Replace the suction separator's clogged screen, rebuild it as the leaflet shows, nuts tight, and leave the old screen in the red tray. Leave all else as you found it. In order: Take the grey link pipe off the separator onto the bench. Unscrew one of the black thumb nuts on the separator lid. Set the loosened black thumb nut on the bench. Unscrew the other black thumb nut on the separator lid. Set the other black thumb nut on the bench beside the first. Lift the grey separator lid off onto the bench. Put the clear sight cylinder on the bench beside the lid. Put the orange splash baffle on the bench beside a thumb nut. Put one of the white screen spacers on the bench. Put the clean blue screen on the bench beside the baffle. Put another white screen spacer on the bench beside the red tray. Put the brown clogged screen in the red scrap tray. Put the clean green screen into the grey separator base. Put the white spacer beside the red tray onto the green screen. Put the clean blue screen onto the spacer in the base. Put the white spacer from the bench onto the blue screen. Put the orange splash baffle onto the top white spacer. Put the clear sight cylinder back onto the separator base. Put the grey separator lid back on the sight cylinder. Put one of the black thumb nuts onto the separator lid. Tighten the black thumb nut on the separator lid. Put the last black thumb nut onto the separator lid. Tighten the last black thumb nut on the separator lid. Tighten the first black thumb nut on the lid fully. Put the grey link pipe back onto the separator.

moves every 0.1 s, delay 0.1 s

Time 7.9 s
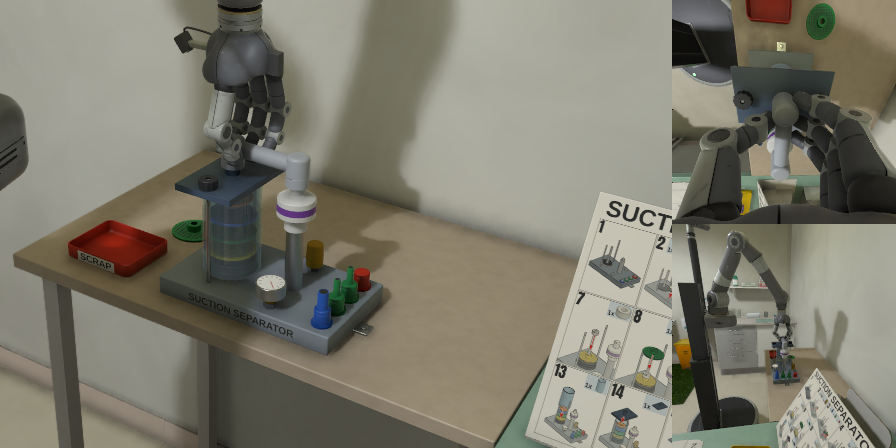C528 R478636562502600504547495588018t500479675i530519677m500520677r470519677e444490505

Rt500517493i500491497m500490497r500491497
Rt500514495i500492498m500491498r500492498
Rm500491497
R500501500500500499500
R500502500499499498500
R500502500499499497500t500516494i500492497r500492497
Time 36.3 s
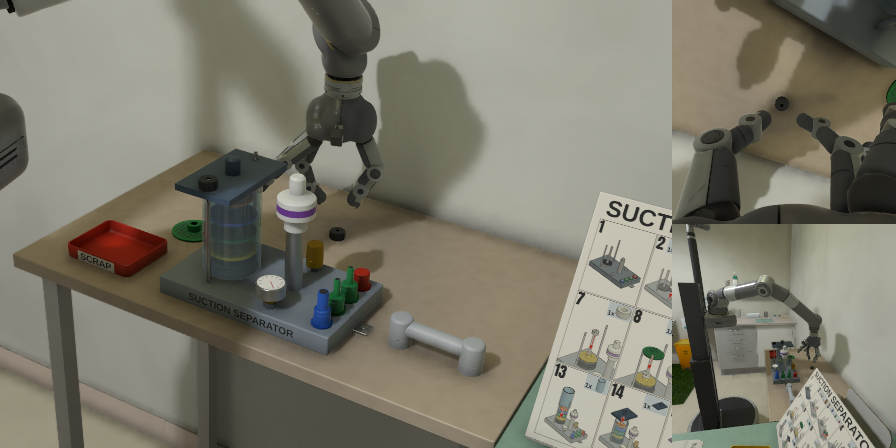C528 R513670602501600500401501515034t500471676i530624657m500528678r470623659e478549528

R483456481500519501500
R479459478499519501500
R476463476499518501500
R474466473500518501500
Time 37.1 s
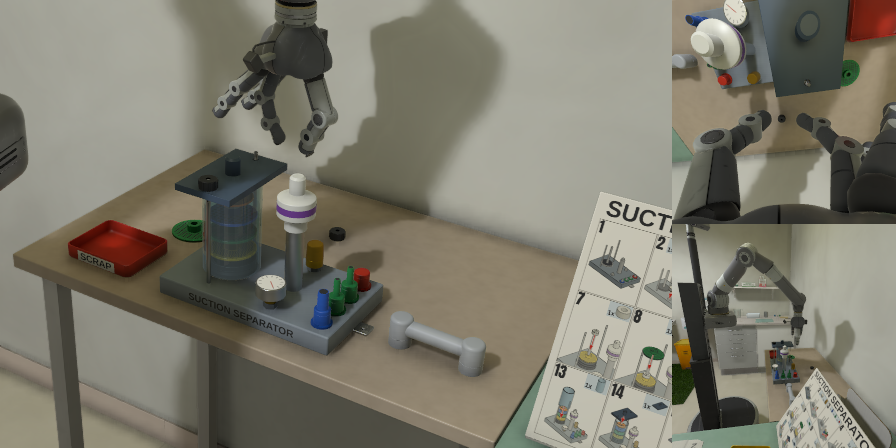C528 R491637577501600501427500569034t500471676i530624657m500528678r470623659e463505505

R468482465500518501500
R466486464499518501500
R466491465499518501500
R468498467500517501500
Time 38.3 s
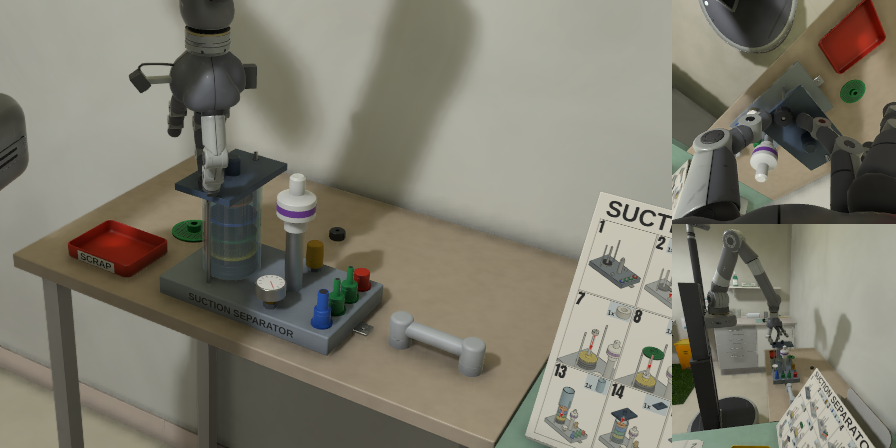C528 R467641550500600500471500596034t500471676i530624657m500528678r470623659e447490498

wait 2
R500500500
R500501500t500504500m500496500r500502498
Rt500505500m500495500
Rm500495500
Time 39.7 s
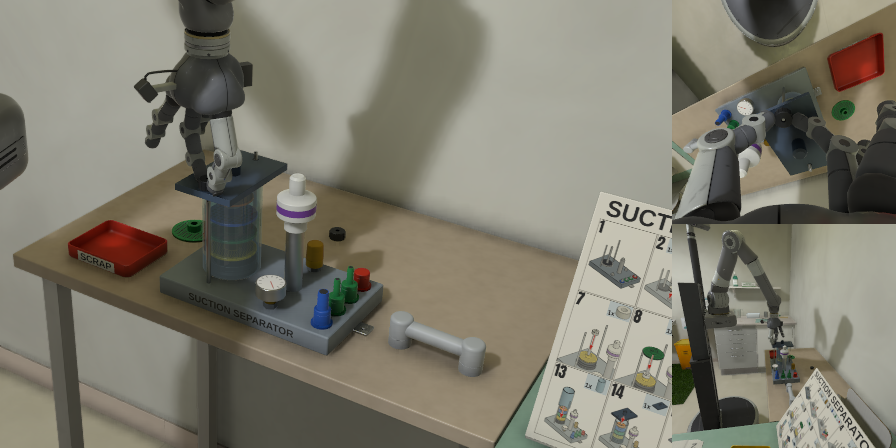C528 R467642550500600500436500577022t500476675i530619661m500521678r470618663e450492496

R501500500500453500500t500508497i500495504m500487495
R500500500500453500500m500485495r500495504
R500500500500452500500t500509497i500497502m500484494e512507487
R501500500500453500500t500510497i500497502m500483494
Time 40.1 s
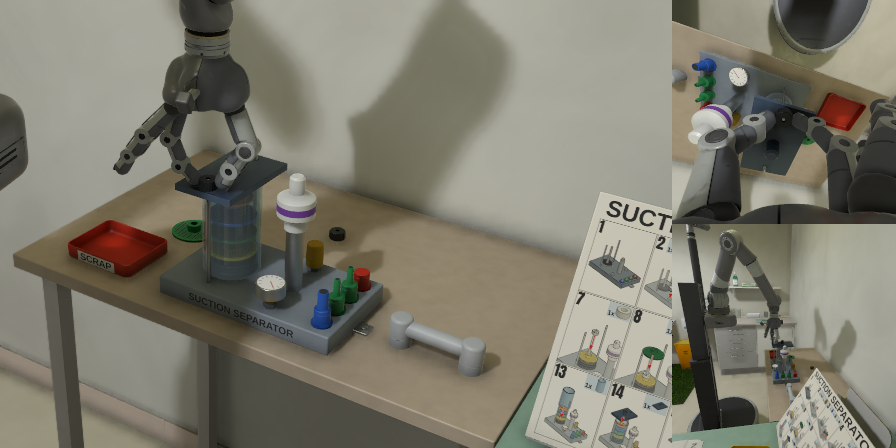C528 R467642550500600500401500514021t500476675i530614665m500520678r470617664e454494491

R501500500500453500500t500511497i500497502m500482493
R500500500500456499500
R500500500500473499500t500512496i500498502m500480492r500498501
Ri500497502m500478491
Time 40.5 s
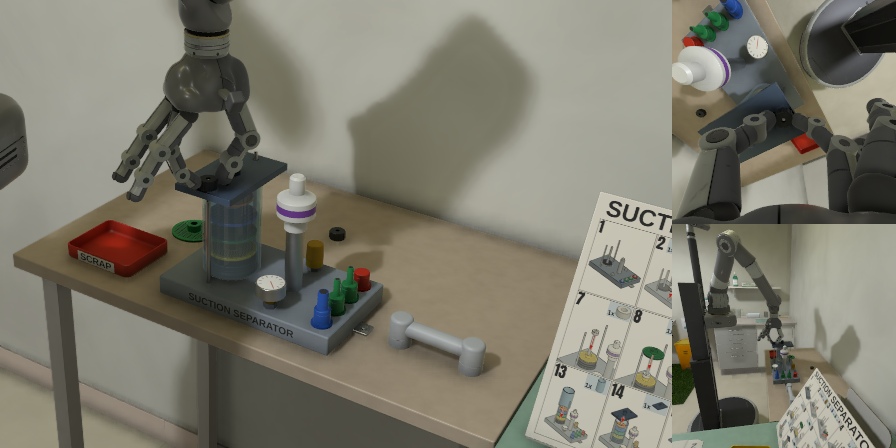C528 R467642550500600500414500449021t500477675i530611667m500520678r470614666e459497487

Rt500513495m500477491r500497502
Rt500514495m500476490r500496503
Rt500511496i500499501m500482493r500497502
Rt500504499i500501500m500494498r500500499
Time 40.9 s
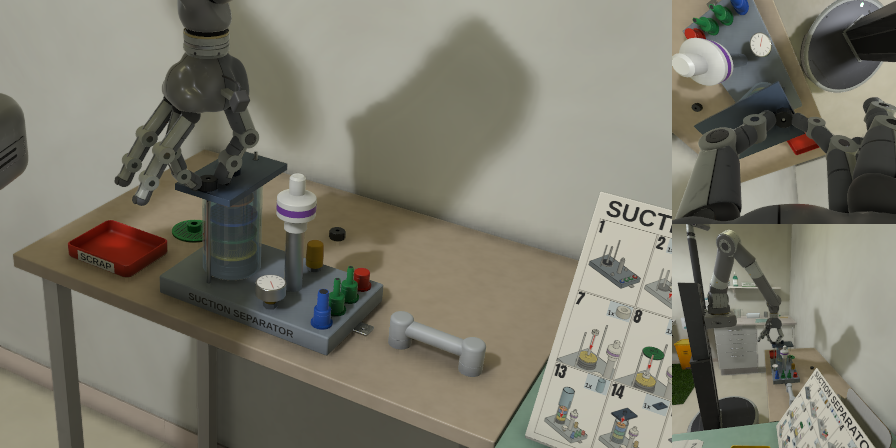C528 R467642550501600500415500447020t500477675i530608669m500520678r470610669e459497487

Rt500499500m500501500r500503498
Rt500498500m500502500r500503498
Rt500496500m500503500
Rt500495500m500503500
Rt500496500m500503500
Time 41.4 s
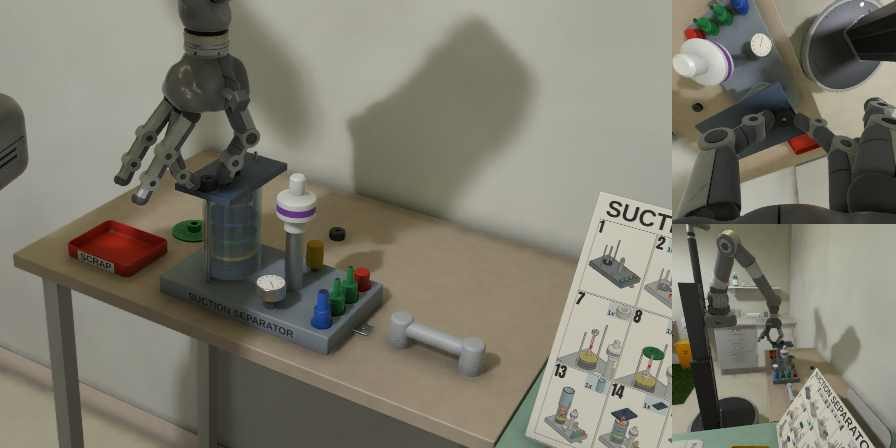C528 R467642550501600500415500447026t500474676i530609669m500523678r470612667e459497487

Rt500498500i500505496m500503500r500504497
R500500500r500505496
Ri500505496r500504497
R499500501
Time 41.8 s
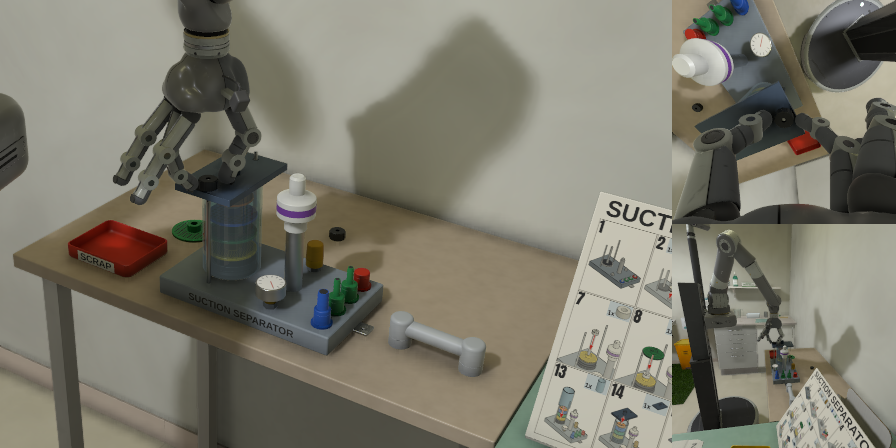C528 R467642550501600500415500447032t500471676i530612667m500526678r470614665e459497487

R490499503500501501500
R481499505500502501500
R479499504500503500500i500503498r500503498
R480500500500503500500e494496504
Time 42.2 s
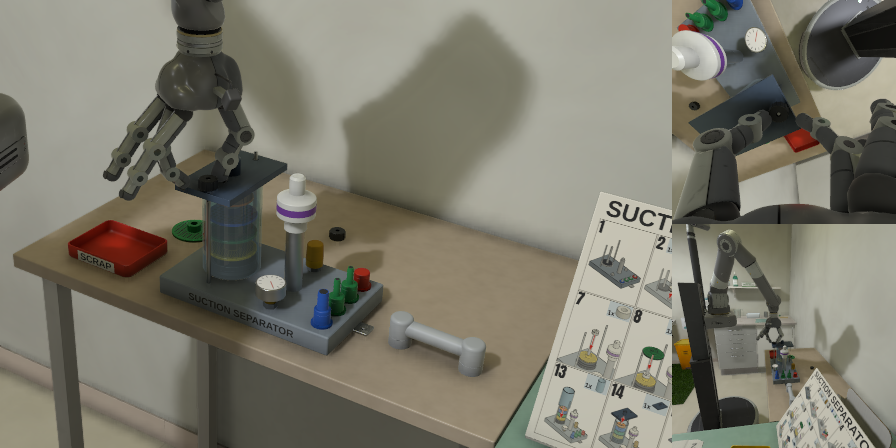C528 R463642551500600500414500449034t500469676i530615665m500527678r470616664e458497488

R483500493500503500500e494495499
R486500487500504500500t500504499
R492500482500504500500
R500499480500504500500t500503499
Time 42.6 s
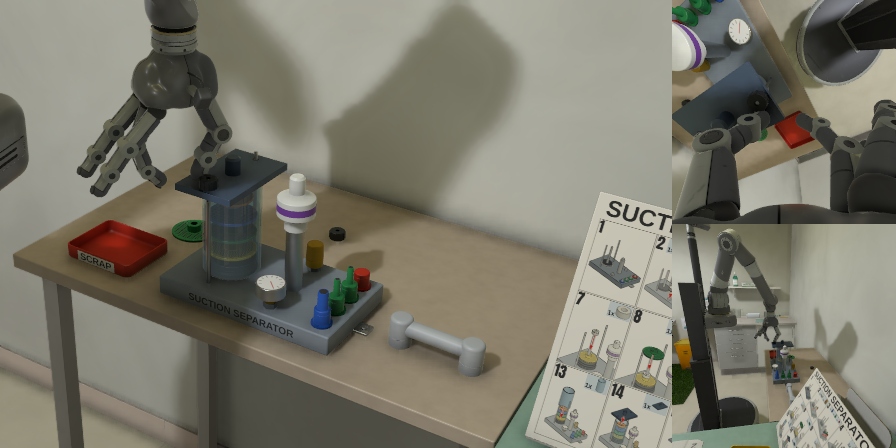C528 R456642550500600500412501453034t500470676i530618663m500527678r470619662e455494489

R507498482500504501500
R513498486499504501500
R516499493499503500500t500498501
R518501500500503500500
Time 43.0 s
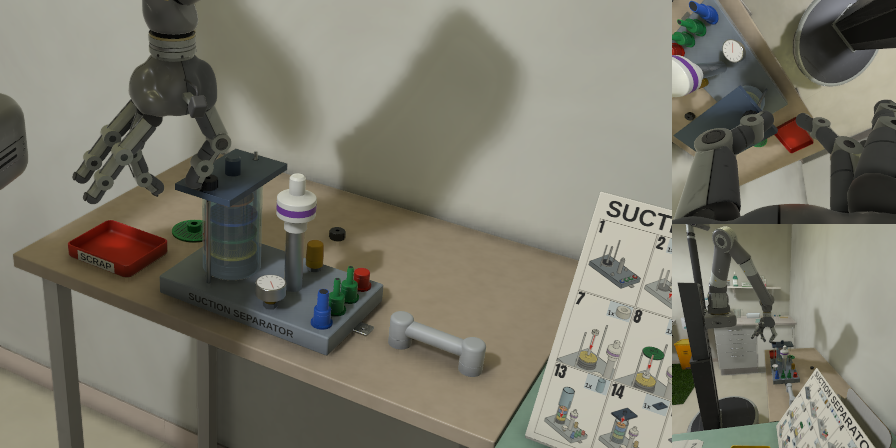C528 R458641542500600500409500458030t500474675i530618663m500527678r470619662e452492484

R517502507500503500500t500496502
R514502514500503500500t500494502
R508502519500503499500
R501502521500503500500t500494502
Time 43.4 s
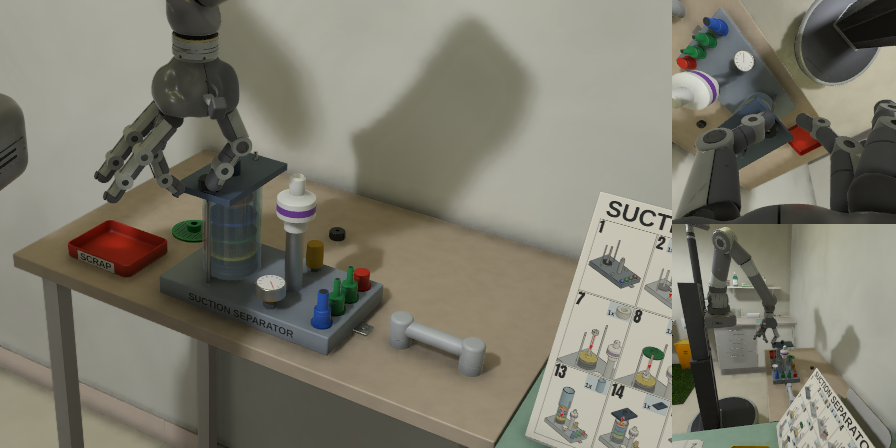C528 R465641544500600500407500463030t500474675i530618663m500527678r470619662e455494484

R493502520500502500500
R488502516500502500500
R484501510500503500500
R482500504500503500500t500502499
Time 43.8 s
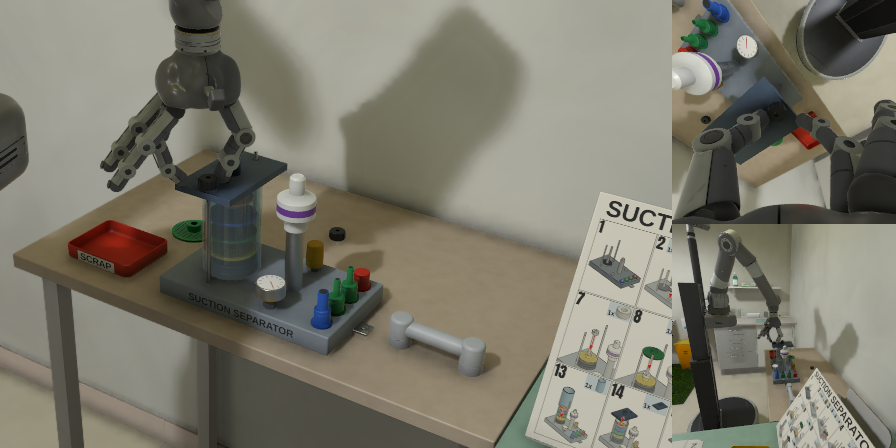C528 R463642552500600500406500467037t500467677i530618663m500527678r470619662e457496490

R482500497500503500500t500504499
R484500491500503501500t500505498
R489500484500504501500t500506498e495495492
R496500480500504500500e495495489
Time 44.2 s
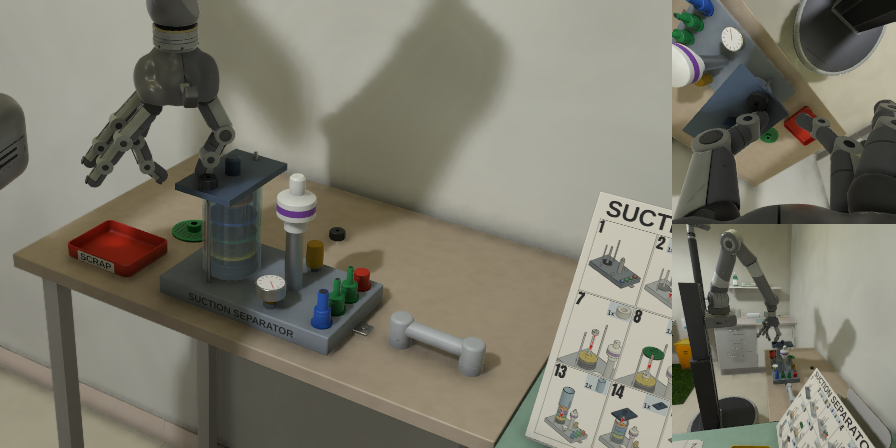C528 R456642552500600500404500470036t500468677i530618663m500527678r470619662e453493492

R504499480500504500500
R510498484500504500500
R515499490500504500500
R518500496500503501500t500497501
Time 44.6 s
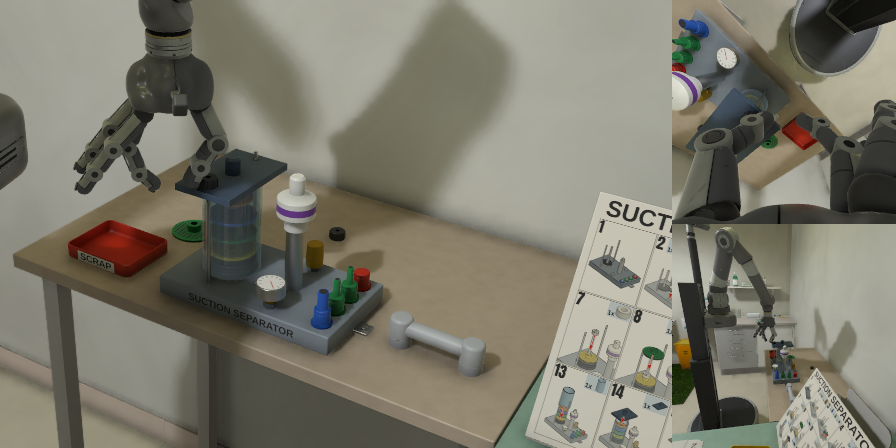C528 R456641544501600500403501476030t500474675i530618663m500527678r470619662e451491487

R518501504500503501500t500496501
R517501511500503500500t500494502
R513501518500503499500
R505502521500503500500t500495502
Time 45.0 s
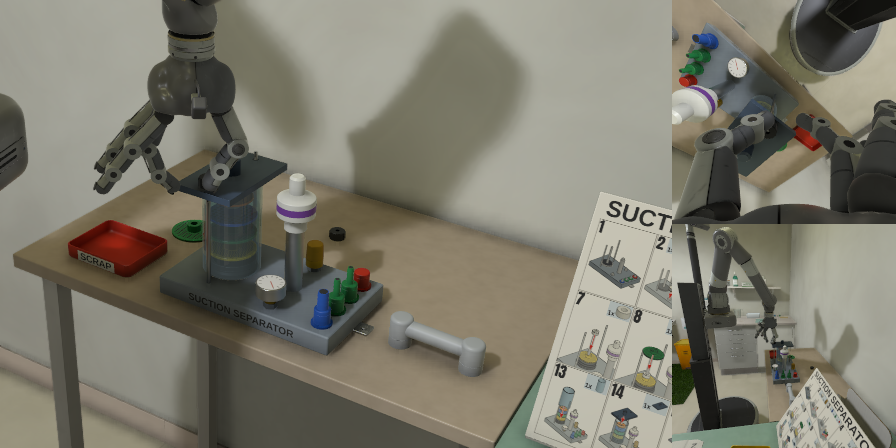C528 R464641544500600500402500481031t500473675i530618663m500527678r470619662e454493485

R497502521500502500500
R492502517500502500500
R486501512500503500500t500501500
R483501508500503500500
